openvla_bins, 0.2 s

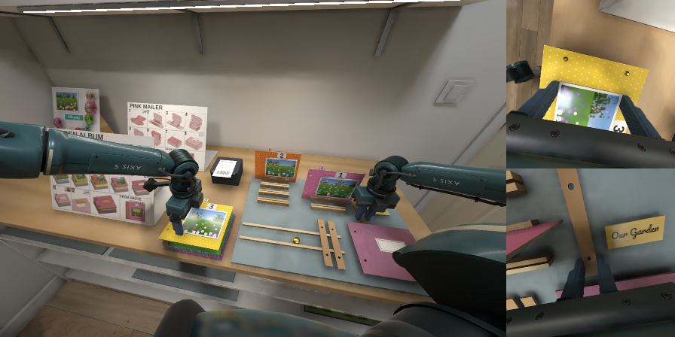R 382 167 587, 1 80 60, 99 6 -10, 19. L -203 151 526, -17 76 63, 18 -60 78, 94. Base. Camera 510, 0 -80 -61

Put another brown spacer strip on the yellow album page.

128 128 128 128 128 128 0 128 130 130 127 129 129 195 128 128 128
